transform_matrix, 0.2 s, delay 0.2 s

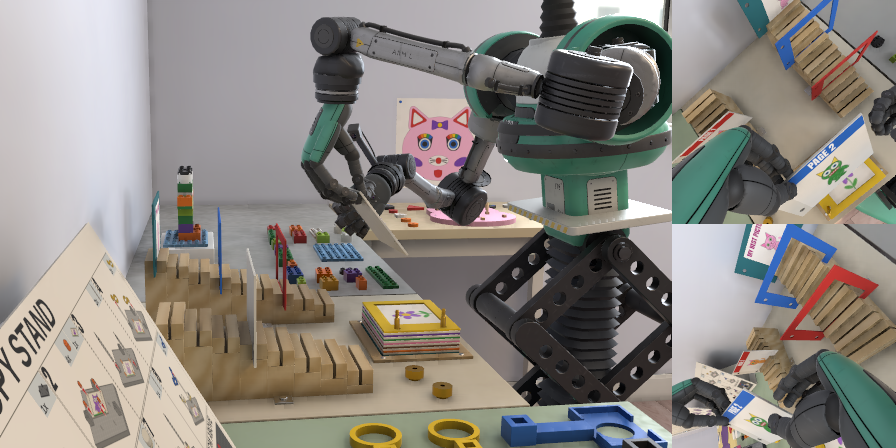R 413 78 202, 9 99 10, 77 0 -64, 15, tips 15 32 125, 21 62 126, 4 61 126, -13 62 121, -27 64 109. L 446 226 240, -60 -4 -80, -80 13 59, 0, tips 15 -41 125, 21 -55 125, 4 -52 125, -12 -50 121, -28 -51 109. Base. Camera 663 1334 391, -17 -97 -17, -99 17 1
right matrix: 0.637 0.766 0.088 0.413 -0.132 -0.004 0.991 0.078 0.759 -0.643 0.099 0.202; gripper: 0.015; thumb: 0.015 0.032 0.125; index: 0.021 0.062 0.126; middle: 0.004 0.061 0.126; ring: -0.013 0.062 0.121; little: -0.027 0.064 0.109
left matrix: -0.080 -0.797 -0.598 0.446 -0.991 0.129 -0.039 0.226 0.108 0.589 -0.801 0.240; gripper: 0.000; thumb: 0.015 -0.041 0.125; index: 0.021 -0.055 0.125; middle: 0.004 -0.052 0.125; ring: -0.012 -0.050 0.121; little: -0.028 -0.051 0.109
base: 0.000 0.000 0.000

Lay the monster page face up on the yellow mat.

right matrix: 0.619 0.781 0.079 0.417 -0.158 0.025 0.987 0.085 0.769 -0.624 0.139 0.197; gripper: 0.014; middle: 0.004 0.062 0.126
left matrix: -0.080 -0.797 -0.598 0.446 -0.991 0.130 -0.040 0.227 0.109 0.589 -0.801 0.240; thumb: 0.014 -0.058 0.118; index: 0.020 -0.045 0.122; middle: 0.005 -0.047 0.122; ring: -0.012 -0.049 0.121
